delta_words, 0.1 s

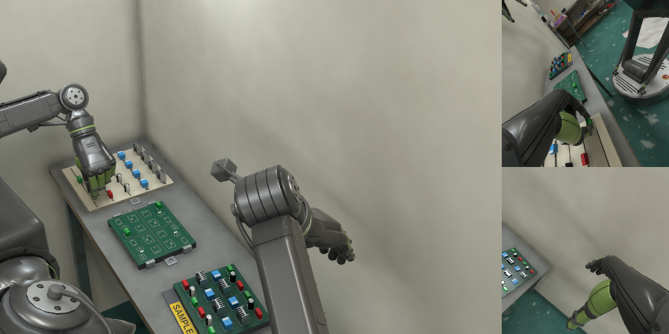R 111 631 616, 0 100 0, 74 0 68, 96, tips 15 -12 123, 21 106 124, 4 106 125, -13 107 122, -28 104 102. L -322 893 1090, 0 100 0, -59 0 81, 2, tips 15 -34 124, 17 -58 125, 6 -44 66, -9 -41 58, -21 -41 53. Base. Camera 940, 3 59 81, 100 -6 0

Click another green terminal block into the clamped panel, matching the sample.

R right 0 L right 19 up 11 near 23 tipaway 0 close 2t502485495i502515494m500499498r499499499l500499498 B500500500
